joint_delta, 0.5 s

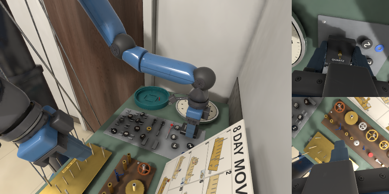R joints 21 -20 140 25 -105 -53, 346 -219 189, 34 31 -89, 67 -74 0, 0. L joints -15 31 56 0 -86 5, 593 76 41, 0 0 -100, -18 -98 0, 55. Torso joints 792. Base. Camera 544 -371 477, -25 79 -56, 96 29 -2

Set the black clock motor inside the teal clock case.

R501500500500500500500 L555357779502359450490
